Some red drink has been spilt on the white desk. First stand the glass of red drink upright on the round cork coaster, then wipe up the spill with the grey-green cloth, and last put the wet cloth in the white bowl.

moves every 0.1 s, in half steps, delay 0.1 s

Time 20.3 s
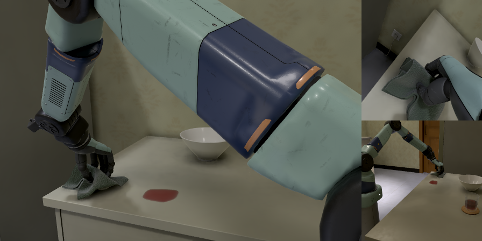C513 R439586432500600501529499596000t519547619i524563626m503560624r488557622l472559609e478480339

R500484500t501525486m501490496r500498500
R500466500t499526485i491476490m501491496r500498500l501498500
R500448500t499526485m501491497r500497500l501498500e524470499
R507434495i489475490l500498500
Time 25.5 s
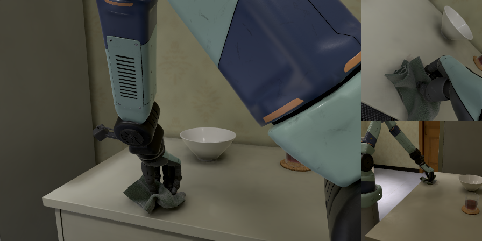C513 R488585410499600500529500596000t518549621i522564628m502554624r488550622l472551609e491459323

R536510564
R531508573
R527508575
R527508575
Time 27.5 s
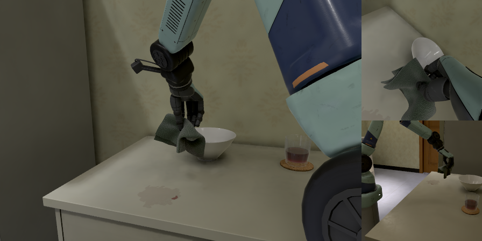C513 R501552444500600500529500596000t518549621i522564628m502554624r488550622l472551609e520451338

hold
hold
hold
hold
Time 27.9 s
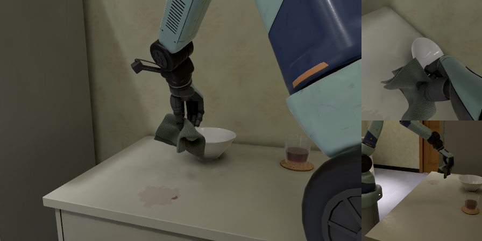C513 R501552444500600500529500596000t518549621i522564628m502554624r488550622l472551609e520450338

hold
hold
hold
hold
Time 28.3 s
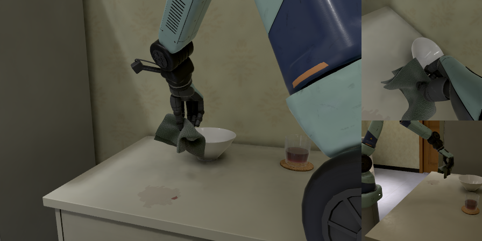C513 R501552444500600500529500596000t518549621i522564628m502554624r488550622l472551609e520451338

hold
hold
R500498496
R496490480
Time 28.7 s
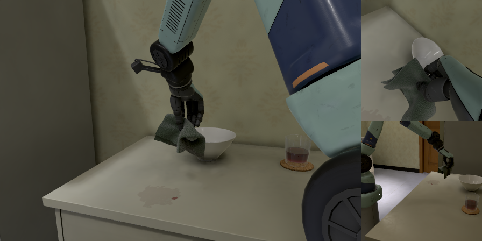C513 R501552443500600500529500596000t518549621i522564628m502554624r488550622l472551609e520450338

R493480459
R488472431
R484470411
R484492411
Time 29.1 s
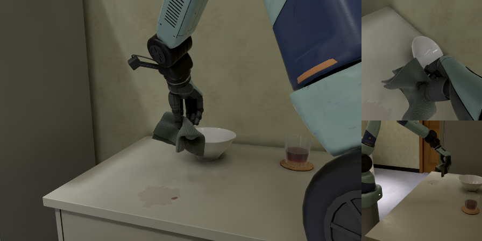C513 R499548434500600500529500596000t518549621i522564628m502554624r488550622l472551609e521447330

R487520425
R492556449
R493580471
R496596486
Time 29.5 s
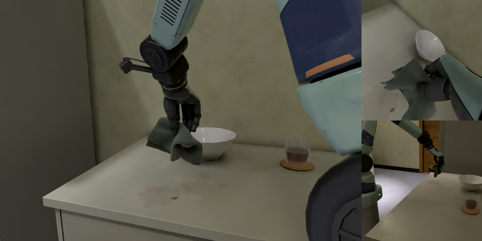C513 R498555425500600500529500596000t518549621i522564628m502554624r488550622l472551609e520445326

R499600494
R500602496
R502602498
R500596500
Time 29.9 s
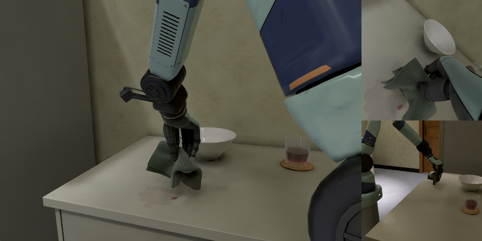C513 R498571424500600500529500596000t518549621i522563628m502554624r488550622l472551609e510451332

R500588500
R500574498
R499558494
R493536477
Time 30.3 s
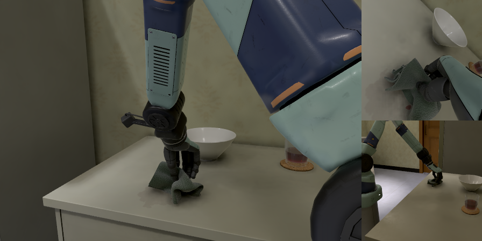C513 R498584424500600500529500596000t518549621i522564628m502554624r488549622l472551609e500458336

R487520459e471506475
R481514440i497467486
R480512430
R479512426
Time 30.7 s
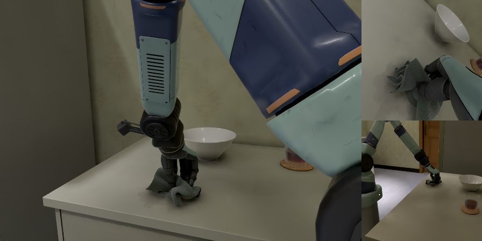C513 R495585417500600501529499596000t518549621i523563628m502554624r488549622l472551609e496458330

R484512429m502490495r500499500
R497512452
R510512481
R520512516
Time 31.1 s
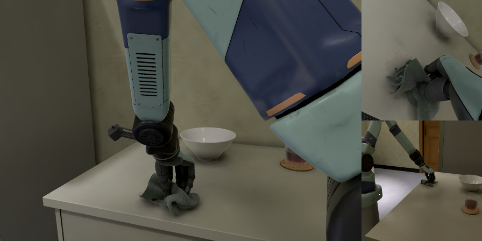C513 R494585409499600501529499596000t518549621i523563628m502554624r488549622l472551609e494458323

R525512541
R529510561
R528508571
R526504567
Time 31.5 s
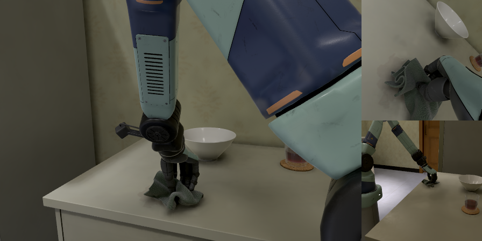C513 R497585417500600500529500596000t518549621i523563628m503553624r488548622l472551609e497458331

R521494558
R515470541
R509438527
R512408533
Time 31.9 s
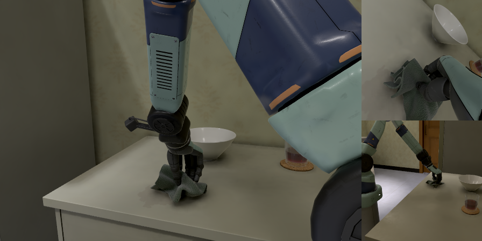C513 R500581424500600500529500596000t518549621i523563628m503553624r488548622l472551609e504456336

R516386549m502490495
R522378568
R525380578
R525396574
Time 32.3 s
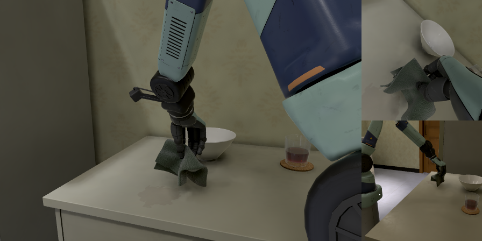C513 R503563434500600500529500596000t519549621i523563628m503553624r488548622l472551609e518450335

R521418560
R514448539
hold
hold
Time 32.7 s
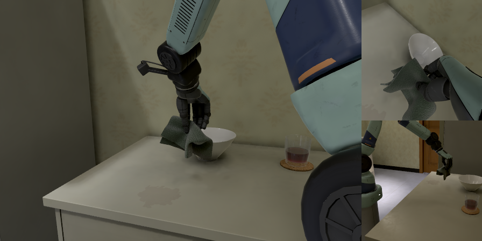C513 R506552441500600500529500596000t519549621i523563628m503553624r488548622l472551609e523449337

hold
hold
hold
hold
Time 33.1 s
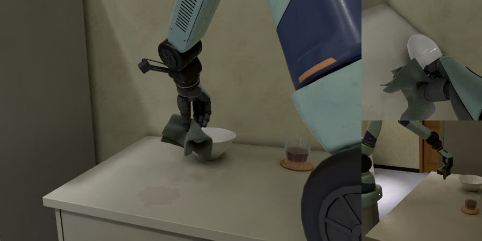C513 R506552441500600500529500596000t519549621i523563628m503553624r488548622l472551609e524449337

hold
hold
hold
R506496521
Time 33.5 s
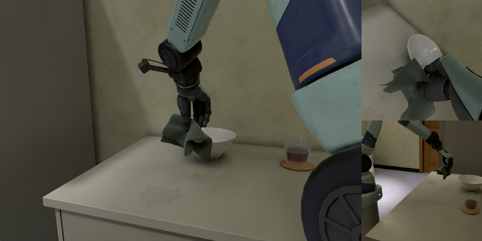C513 R506552441500600500529500596000t519549621i523563628m503553624r488548622l472551609e524449337

R513492547
R526488584
R535484613
R546486636
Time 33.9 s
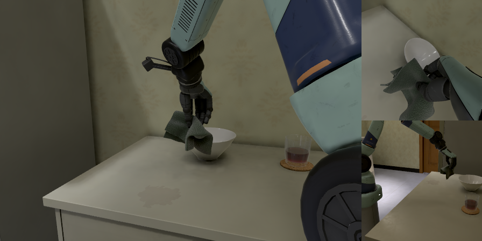C513 R509551452500600500529500596000t519549621i523563628m503553624r488548622l472551609e525452344

R549486649
R551490647
R548492637
R539496612
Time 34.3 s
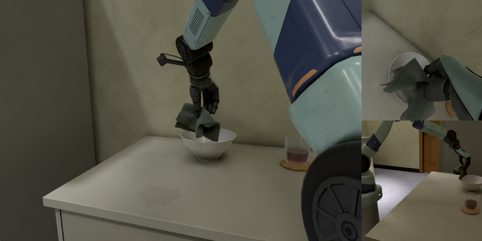C513 R516549476500600499529501596000t519549621i523563628m503553624r488548622l472551609e529463361

R528498583
R518500550
hold
hold
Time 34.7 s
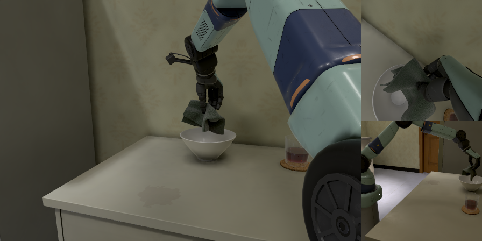C513 R520549486500600499529501596000t519549621i523563628m503553624r488548622l472551609e531470369

hold
hold
hold
hold
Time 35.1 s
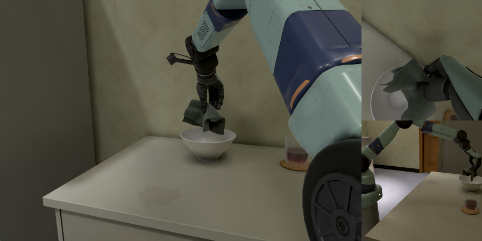C513 R520549487500600500529500596000t519549621i523563628m503553624r488548622l472551609e531470369

hold
hold
hold
hold
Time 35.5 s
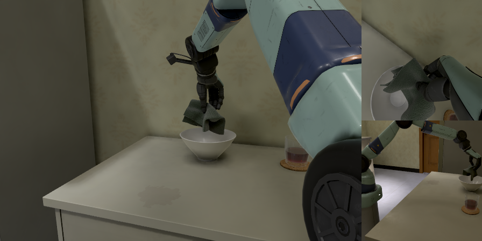C513 R520549487500600500529500596000t519549621i523563628m503553624r488548622l472551609e531470369

hold
hold
hold
hold
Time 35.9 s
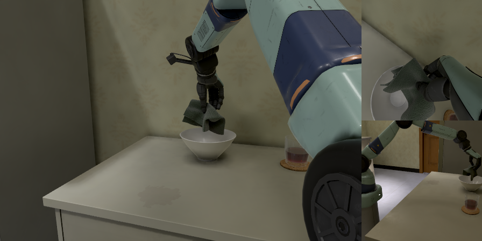C513 R520549487500600500529500596000t519549621i523563628m503553624r488548622l472551609e531470369

R500516500
R500536500
R500558502
R500572502
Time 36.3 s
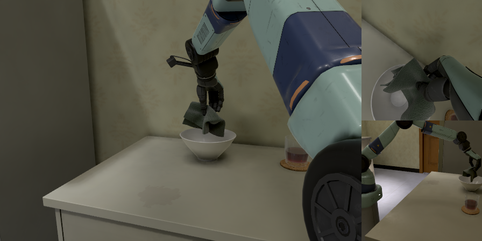C513 R520553487500600500529500596000t519549621i523563628m503553624r488548622l472551609e531472370

R500580500
R500582500
R502584500e495530523
R502582502e495532523
